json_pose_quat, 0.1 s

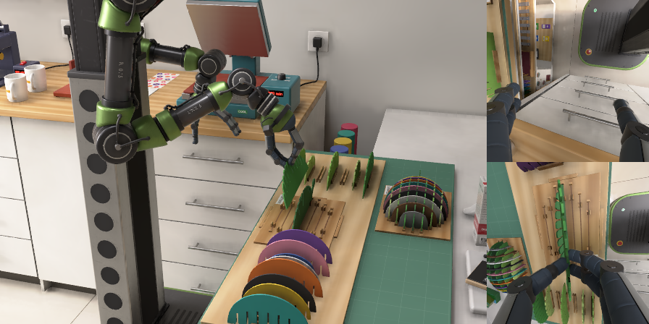R 414 -71 180, 25 1 -97, -97 0 -25, 0, tips 0 -8 144, 12 7 146, -12 6 146. L 109 222 111, 31 0 -95, -95 0 -31, 126, tips 0 75 145, 12 -74 147, -12 -74 147. Base. Camera 768 -1591 859, -27 87 -40, 96 29 -2
{"right": {"position": [0.414, -0.071, 0.180], "rotation": [0.090, -0.703, 0.700, -0.087], "gripper": 0.000, "thumb": [0.000, -0.008, 0.144], "index": [0.012, 0.007, 0.146], "middle": [-0.012, 0.006, 0.146]}, "left": {"position": [0.109, 0.222, 0.111], "rotation": [0.110, -0.699, 0.698, -0.110], "gripper": 0.126, "thumb": [0.000, 0.075, 0.145], "index": [0.012, -0.074, 0.147], "middle": [-0.012, -0.074, 0.147]}, "base": [0.000, 0.000, 0.000]}

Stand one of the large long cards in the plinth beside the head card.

{"right": {"position": [0.407, -0.086, 0.126], "rotation": [0.096, -0.703, 0.699, -0.094], "thumb": [0.000, 0.009, 0.136], "index": [0.012, -0.008, 0.140], "middle": [-0.012, -0.007, 0.139]}}
